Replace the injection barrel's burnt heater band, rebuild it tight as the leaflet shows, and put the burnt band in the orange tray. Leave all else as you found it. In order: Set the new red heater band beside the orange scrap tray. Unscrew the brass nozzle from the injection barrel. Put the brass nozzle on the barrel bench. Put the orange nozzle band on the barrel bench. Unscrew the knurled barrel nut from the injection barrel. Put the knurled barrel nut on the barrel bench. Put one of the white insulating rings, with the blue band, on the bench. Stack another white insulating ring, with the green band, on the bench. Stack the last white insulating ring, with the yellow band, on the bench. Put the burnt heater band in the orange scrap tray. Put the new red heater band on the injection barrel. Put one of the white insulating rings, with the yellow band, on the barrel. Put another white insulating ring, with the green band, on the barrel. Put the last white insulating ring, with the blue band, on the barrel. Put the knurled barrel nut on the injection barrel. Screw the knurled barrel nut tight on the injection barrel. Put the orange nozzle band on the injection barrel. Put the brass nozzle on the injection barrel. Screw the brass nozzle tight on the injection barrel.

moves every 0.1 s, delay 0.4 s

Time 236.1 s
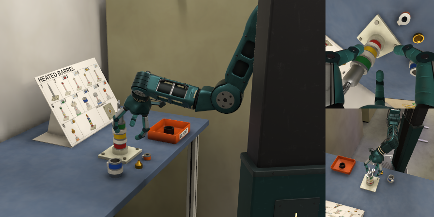C519 R471632589471593522484518403069t500456652i535520652m462522652e549586540

R475519466494469485500
R485518478495477489500
R492516488497486494500
R498510495499493497500
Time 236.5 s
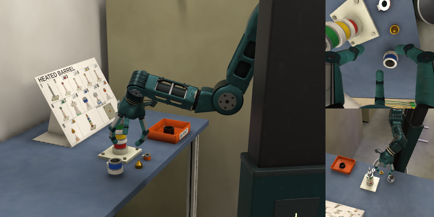C519 R467633569484598509521513403070t500457652i537522652m463522652e545585537

hold
hold
hold
R500509500t500501500i499499500m501499500
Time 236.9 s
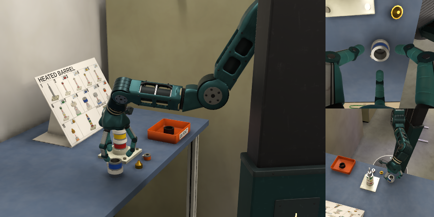C519 R460641559499600501553501415070t500457652i537522652m463522652e535581537

R500519500t500505499i494497499m506497499
R501524500t500502500i498499500m502499500
R501523500t500503500i496498500m504498500
R501520500t500500501i501500501m499500501
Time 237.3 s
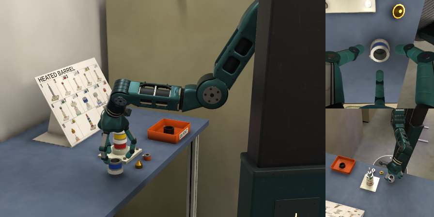C519 R460642558500600500555500417070t500457652i537522652m463522652e535581537

R500515500
R500508500m499501500
hold
hold
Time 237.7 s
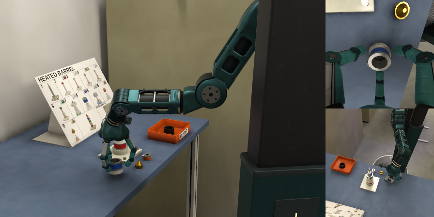C519 R460650558501600500555500417063t500460652i534520652m466520652e534580537

hold
Rt500504500i497498500m502499500
Rt500509500i492495500m507496500
Rt500502499i497499499m502499499
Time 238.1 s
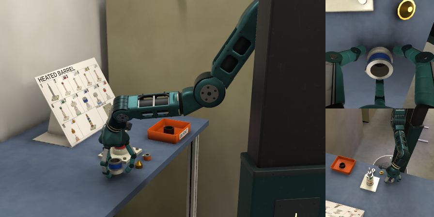C519 R460655558500600500555500417064t500460653i534520653m465520652e533580537

Rt500506498i492496498m508495498
Rt500505500i496498500m503498500
Rt500504501
Rt500499500i499499500
Rt500504498i492496497m507496498
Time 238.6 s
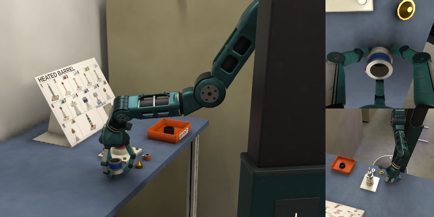C519 R460655558500600500555500417053t500466653i529517653m469518652e533580537

Rt500509496i487493494m513493495
Rt500511496i486492494m514492494
R500498500
R500490500
R500479501
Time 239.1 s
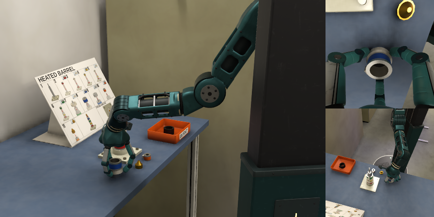C519 R460654558500600500555500417047t500468652i527515652m472516652e533580537

R499465502500501500500
R500454504499503500500
R500443508499507500500
R500437511500510500500
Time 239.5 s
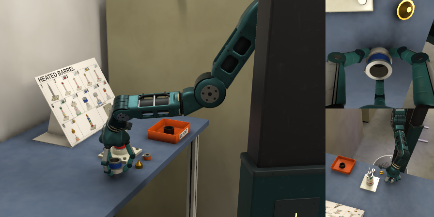C519 R460653558500600500555500416044t500469651i526515652m473515651e534580537

R500433515500513500500
R500433519500514499500
R500437528500514499500
R500444537500515499500
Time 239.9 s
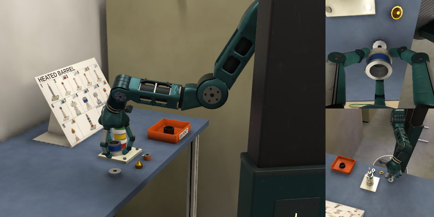C519 R460636560500600500551500414044t500469651i526515652m473515651e535581537

R501461550500514499500
R501479558500513499500
R501494557500511499500
R501502548500510500500
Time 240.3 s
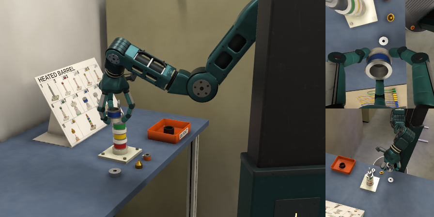C519 R460609568499600500534500406044t500469651i526515652m473515651e527576541

R501508531
R500511517501502501500
R500507506
R500503501
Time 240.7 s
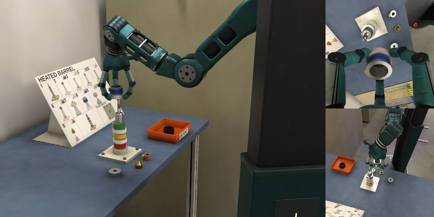C519 R460599589500600500516499401044t500469651i526515652m473515651e520568552

R500500500
hold
R501501500
R501511500
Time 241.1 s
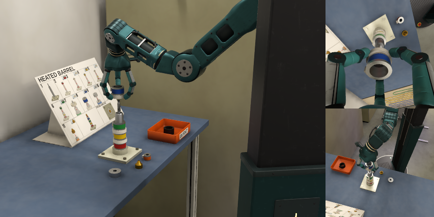C519 R460602598500600500511500401044t500469651i526515652m473515651e520566556

R501522499
R502533499
R501536500
R501535500
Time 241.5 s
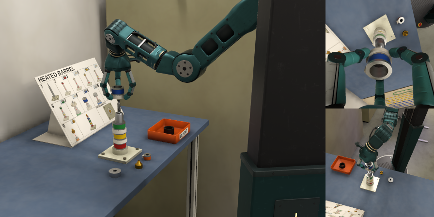C519 R460603599500600500511500401044t500469651i526515652m473515651e520567556

R500529500
R500522500
R500517500
R500510500
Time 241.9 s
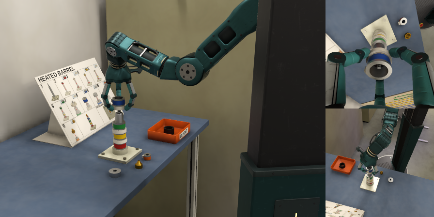C519 R461614598500600500511500401044t500469651i526515652m473515651e522569555

hold
hold
hold
Rt500506499i490495497m511493496
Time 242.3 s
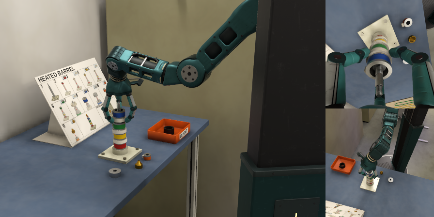C519 R461625598500600500511500401044t500469651i526515652m473515651e523570555

Rt500495503i504503503m497501503
Rt500470506i520512505m476514506
Rt500455503i539523503m466519504
Rt500457497i541523498m463521498
Rm475515495
Rt500490497m485509496
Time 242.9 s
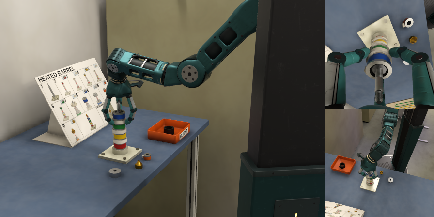C519 R461626598500600500511500401046t500468652i527515652m473516652e523570555

Rt500498499
Rt500499500i502501499
R501499500t500505500i499499500m502499500
R500490500t500515500i493496500m508496500
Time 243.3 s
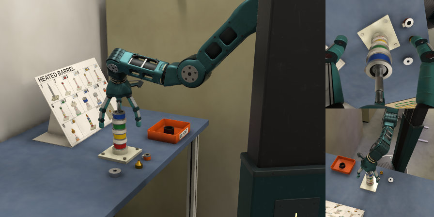C519 R461626598500600500511500401141t500419654i569540654m434538655e523570555

R500480500t500512500i490494500m510494500
R500466500t500508499i491495499m509495499
R500457499t500504499i491495499m509495499
R500451497i491495500m509495500
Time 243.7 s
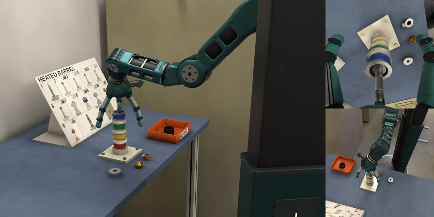C519 R461625598500600500511500401148t500418653i572542653m427542653e524570555

R500453490500498499500t500504500i490494500m510494500
R499469471500488499500t500506500i490494500m510494500
R498488451500477499500t500508500i490494500m510494500
R499509439499471499500t500508500i490494500m510494500
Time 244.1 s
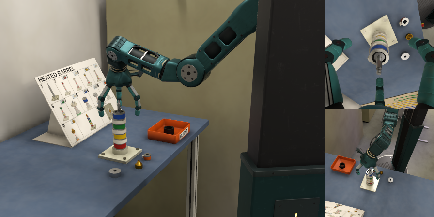C519 R461613598499600500511500401121t500432653i560535653m440535653e523569555

R499523438499470500500t500508500i490494498m510494499
R499541449500474500500t500508500i490494494m510494494
R499555463500478500500t500508500i490494489m510494489
R499565476499482500500t500509500i490494487m510494486
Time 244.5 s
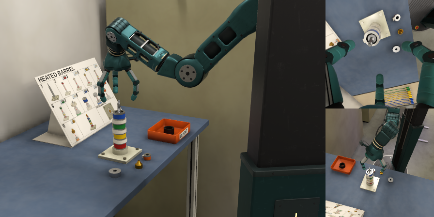C519 R460600588500600501527501404098t500439652i548528652m452528653e522570551

R499569484499485500500t500512493i496498493m504498493
R500568488499487501500t500512489i497498495m503498495
R500563490500489501500t500511486
R500553492500491501500t500507495i497498497m503498497
